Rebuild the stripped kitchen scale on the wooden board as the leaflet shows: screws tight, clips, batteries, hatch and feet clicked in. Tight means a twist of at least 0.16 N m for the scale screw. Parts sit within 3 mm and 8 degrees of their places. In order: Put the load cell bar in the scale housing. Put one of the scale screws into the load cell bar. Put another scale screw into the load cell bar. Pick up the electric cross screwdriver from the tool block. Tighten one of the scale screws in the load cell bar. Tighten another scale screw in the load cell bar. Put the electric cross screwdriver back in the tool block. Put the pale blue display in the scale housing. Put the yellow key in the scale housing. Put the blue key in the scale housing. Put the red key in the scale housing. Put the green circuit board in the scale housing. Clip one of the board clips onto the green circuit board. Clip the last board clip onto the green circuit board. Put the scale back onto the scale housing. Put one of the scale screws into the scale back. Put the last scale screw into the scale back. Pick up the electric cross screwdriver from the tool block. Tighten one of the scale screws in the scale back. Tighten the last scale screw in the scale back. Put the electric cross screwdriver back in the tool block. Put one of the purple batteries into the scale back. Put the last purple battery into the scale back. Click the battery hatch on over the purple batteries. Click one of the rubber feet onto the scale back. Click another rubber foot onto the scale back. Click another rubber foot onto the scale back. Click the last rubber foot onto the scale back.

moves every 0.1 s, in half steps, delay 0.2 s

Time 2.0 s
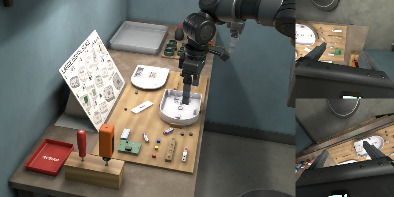C532 R601668614500600500465500406110e620596672 L542658498500600500465500406110e596578466

hold
R500494500 L500494500
R500480500e500480500 L500480500e500482500
R500462500e500464500 L500462500e500464500
R502452500e502454500 L502450502e502452502
R502450502e504454500 L502450500e502454504
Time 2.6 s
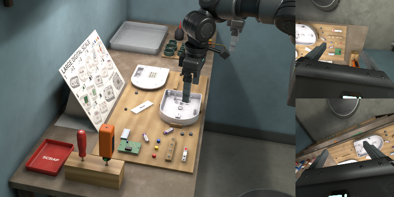C532 R600665614500600500465500406110e620594672 L542655498500600500465500406110e597577466

R500454502e502456500 L500454500e500456502
R500466500e496462500 L500466500e498462496
R500484500e494478501 L500484500e495476495
L500496500
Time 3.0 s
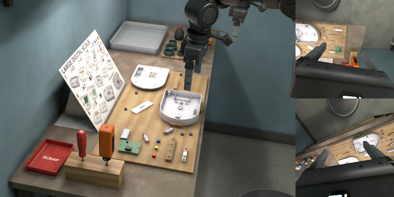C532 R601655614500600500465500406110e621584672 L542645498500600500465500406110e597567467

R500500500
hold
hold
hold
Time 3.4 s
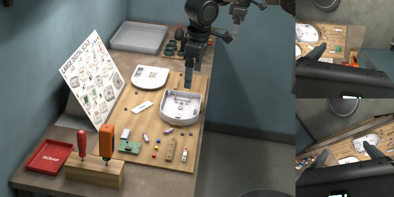C532 R601654614500600500465500406110e620582672 L542644498500600500465500406110e596564466

B503500502
B513500507
B527500516
B541501525
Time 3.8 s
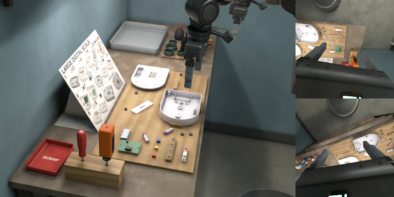C532 R601654614500600500466500406110e619582672 L542644498500600500466500406110e596564466

L486506502 B550501530
R488504499 B553501530
B549501529
B539501524
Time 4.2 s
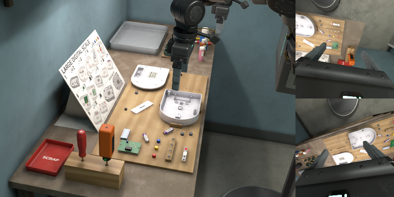C532 R582654614500600500472500404110e597582673 L532644494500600500472500404110e588564465

B524501515
L512494501
hold
hold
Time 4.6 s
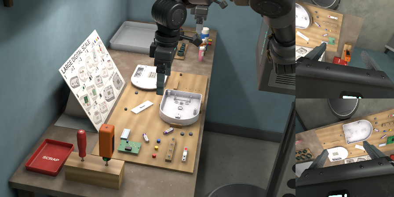C532 R561655611501600500479500402110e573582672 L519645488501600500479500402110e579564464

hold
hold
hold
hold
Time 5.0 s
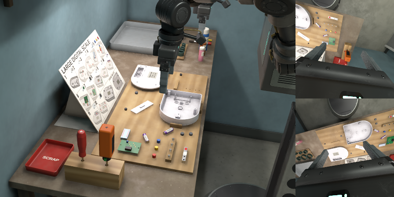C532 R563654612500600500479500402110e573582672 L521644489500600500479500402110e579564464

R504498501
hold
hold
hold
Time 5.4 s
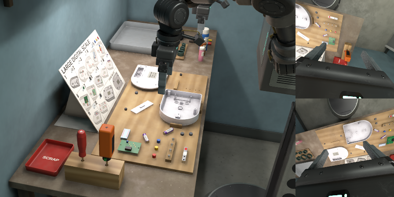C532 R563654612500600500479500402110e573582672 L521644489500600500479500402110e579564464

hold
L501498496
L505496489500498502500
L506494483502496504500
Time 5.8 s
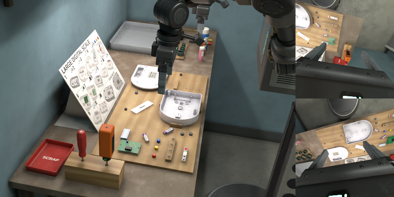C532 R562654612500600500479500402110e574582672 L520644489500600500479500402110e579564464

L507494477502496504500
L508494471504494503500e526500481
L510494467505494505500e534500478
L514494464505492505500e537506471
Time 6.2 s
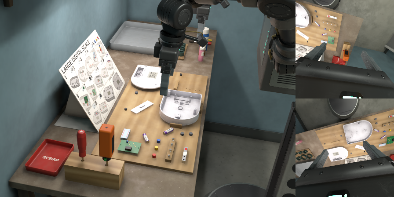C532 R563654612500600500479500402110e573582672 L522643485498600502481501402110e582565461

L517494460505492507500e540512465
L519496455507492507500e544514462
L520500453509492507500e547518460
L522504453511492507500e549524456
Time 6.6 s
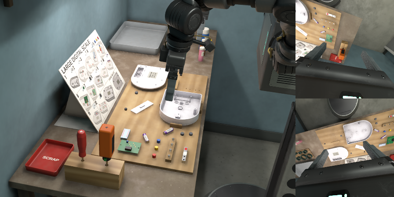C532 R562654612500600500479500402110e573582672 L524642477493600506486505401110e589566455

L525508457511492509500e551530453
L525514459513492508500e551536453
L526520463515492508500e549544454
L524526469515494508500e547552454
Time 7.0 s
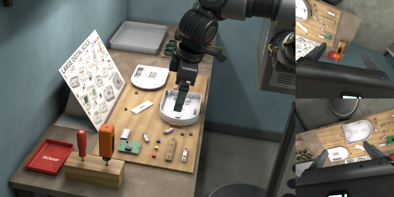C532 R562654612500600500479500402110e573582672 L529643467486598513492512401110e600571446

L521532477515496508500e543558456
L518538484517498508500e537564457
L513542494519500508500
L509544505519502508500
